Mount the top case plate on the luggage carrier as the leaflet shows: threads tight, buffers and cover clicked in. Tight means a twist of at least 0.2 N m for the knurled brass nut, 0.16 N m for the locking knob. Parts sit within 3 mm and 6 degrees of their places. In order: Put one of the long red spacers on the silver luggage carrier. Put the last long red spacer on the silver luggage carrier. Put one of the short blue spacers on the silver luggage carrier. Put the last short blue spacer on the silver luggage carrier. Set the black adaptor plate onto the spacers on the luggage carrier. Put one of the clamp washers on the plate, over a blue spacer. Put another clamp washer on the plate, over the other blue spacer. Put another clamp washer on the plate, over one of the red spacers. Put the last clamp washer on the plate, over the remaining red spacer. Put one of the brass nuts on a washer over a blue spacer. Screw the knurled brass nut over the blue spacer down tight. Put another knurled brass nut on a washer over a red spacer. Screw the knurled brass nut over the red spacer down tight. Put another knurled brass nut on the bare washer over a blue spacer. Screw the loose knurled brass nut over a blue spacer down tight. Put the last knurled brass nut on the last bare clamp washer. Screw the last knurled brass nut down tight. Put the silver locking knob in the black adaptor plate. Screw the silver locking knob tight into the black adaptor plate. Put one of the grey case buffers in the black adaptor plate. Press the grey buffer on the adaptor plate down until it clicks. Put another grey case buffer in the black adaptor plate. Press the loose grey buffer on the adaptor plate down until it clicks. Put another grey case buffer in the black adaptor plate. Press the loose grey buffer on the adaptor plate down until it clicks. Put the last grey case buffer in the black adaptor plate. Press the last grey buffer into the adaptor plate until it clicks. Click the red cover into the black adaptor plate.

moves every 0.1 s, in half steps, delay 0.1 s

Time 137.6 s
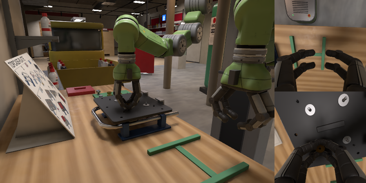C516 R492554399500600500599500515000t519497645i518503645m482506646r482496646e543504456 L561547347500600500547500412024t518520631i518480631m482480631r482520630e613509399

R500496504500622500500
R500498504500622500500m500481490
R500498504500622500500
R502496504500622500500
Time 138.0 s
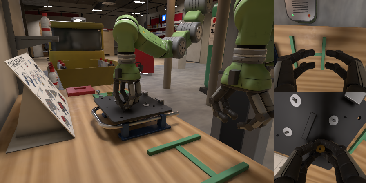C516 R492554399500600500566500425000t519497645i518504645m482506646r482496646e542506456 L561547347500600500547500412024t518520631i518480631m482480631r482520630e613509399

R502498504500622500500
R502498504498622500500
R502496504498624500500
R502496504500622500500
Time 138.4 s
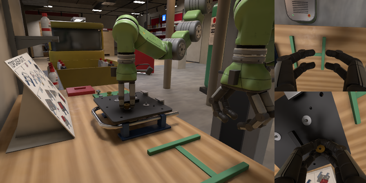C516 R492554399500600500484500401000t519497645i518504645m482506646r482496646e542508456 L561547347500600500547500412024t518520631i518480631m482480631r482520630e613509399

R502498504500622500500
R502498504500622500500
R502496504500624500500
R502498504500614500500
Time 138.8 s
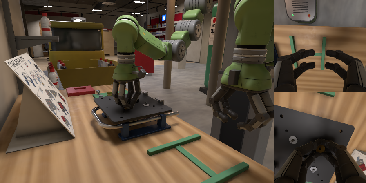C516 R492554399500600500420500441000t519497645i518504645m482506646r482496646e542509456 L561547347500600500547500412024t518520631i518480631m482480631r482520630e613509399

R502498504498572500500
R502496504498528500500
hold
hold
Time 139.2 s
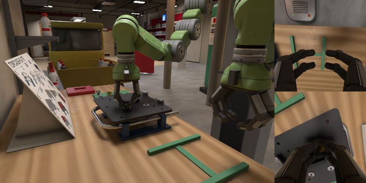C516 R492554399500600500400500491000t519497645i518504645m482506646r482496646e542510456 L561547347500600500547500412024t518520631i518480631m482480631r482520630e613509399

R502498504500496500500
R502498504500494500500t499505497i500490494m500487493r500512493
R502496504500492500500t499496500i500501499m500499498r500500498
R502496502500484500500t499489501i500509501m500507500r500491500
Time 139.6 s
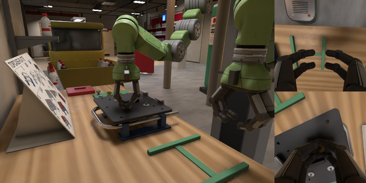C516 R492554399500600500401500489000t519497645i518504645m482506646r482495646e542510455 L561547347500600500547500412024t518520631i518480631m482480631r482520630e613509399

R502496504500446500500t499488502i500511502m500508501r500491501
R504496504500402502500t500489502i500511502r500491501
R504500504500382500500t500495501i500505501
R502500502500378500500t500499500i500501500r500498500
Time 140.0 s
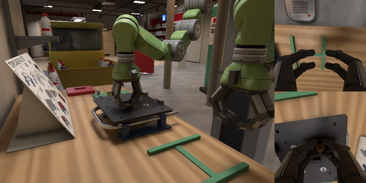C516 R492554399500600500417500444014t518485646i518514647m482514646r482486646e542509456 L561547347500600500547500412024t518520631i518480631m482480631r482520630e613509399

R500498502500378500500t500501500
R500498502500376500500t500502500r500501500
R502500502500376500500
R502500502500378500500
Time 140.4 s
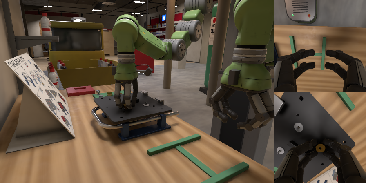C516 R492554399500600500492500400013t518485647i518515647m482514647r482485646e542508456 L561547347500600500547500412024t518520631i518480631m482480631r482520630e613509399

R502498502500378500500
R502498502500378500500
R502498504500378500500
R500498504500378500500
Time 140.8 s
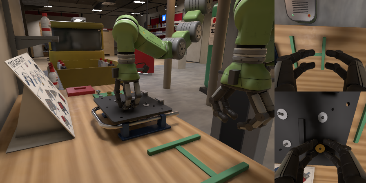C516 R492554399500600500564500423013t518486647i518515647m482514647r482486646e542507456 L561547347500600500547500412024t518520631i518480631m482480631r482520630e613509399

R500498502500378500500
R502498502500378500500
R502498502500378502500
R502498502500376500500
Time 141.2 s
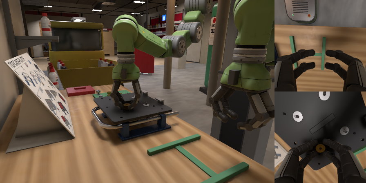C516 R492554399500600500599500512013t518486647i518515647m482514647r482486646e543504456 L561547347500600500547500412024t518520631i518480631m482480631r482520630e613509399

R502498502500376500500
R502498502500378500500
R502500504500378500500
R502498504500378500500
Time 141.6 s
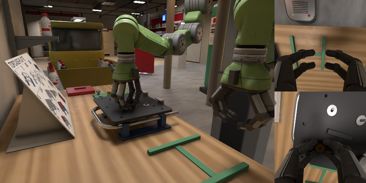C516 R492554399500600500562500578013t518486647i518515647m482514647r482486646e543502456 L561547347500600500547500412024t518520631i518480631m482480631r482520630e613509399

R502498502498378500500
R502498502498378500500
R500498504500378500500
R500498502500378500500
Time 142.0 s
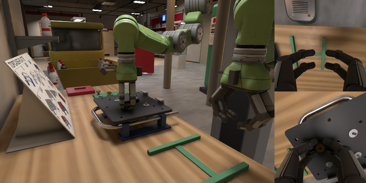C516 R492554399500600500479500598013t518486647i518515647m482514647r482486646e543499457 L561547347500600500547500412024t518520631i518480631m482480631r482520630e613509399

R500498502500378500500
R502498502500384500500
R502498502498426500500
R502498504498472500500
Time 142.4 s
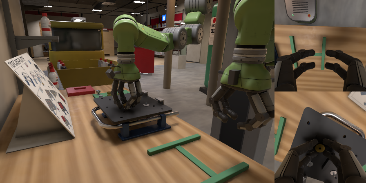C516 R492554399500600500412500547013t518486647i518515647m482514647r482486646e543496457 L561547347500600500547500412024t518520631i518480631m482480631r482520630e613509399

R502498504
hold
Rt500503500i500497500m500497500r500502500
R500498502500502500500t500505500i500495500m500495500r500504500
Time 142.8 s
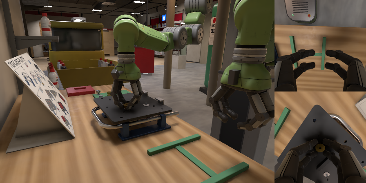C516 R492554399500600500407500536013t518486647i518515647m482514647r482486646e543496457 L561547347500600500547500412024t518520631i518480631m482480631r482520630e613509399

R500498502500506500500t500505500i500495500r500504500
R502500502500510500500t500505500i500495500m500495500r500504500
R502500502500520500500t500500499i500495500m500495500r500504500
R502500502500558500500t500499500i500495500m500498500r500504500
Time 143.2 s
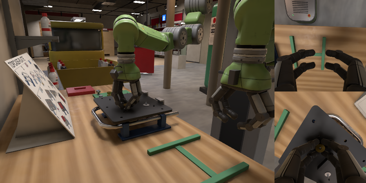C516 R492554399500600500409500541002t518491647i518509647m482509647r482490646e543496457 L561547347500600500547500412024t518520631i518480631m482480631r482520630e613509399

R502498502500598500500i500495500m500500499r500505500
R502498502500618500500t500501500i500498499m500497499r500501500
R502498502500622500500t500506498i500492496m500489496r500507497
R502498502500622500500t500511495i500485492m500482492r500514493
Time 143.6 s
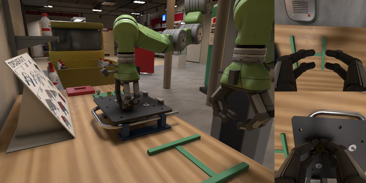C516 R492554399500600500466500594000t518491646i518505646m482507647r482494646e543499457 L561547347500600500547500412024t518520631i518480631m482480631r482520630e613509399

R502498502500622500500t500513493i500481489m500479489r500518490
R502498502500622500500t500513494
R502498502500622500500i500482490
R502498502500622500500
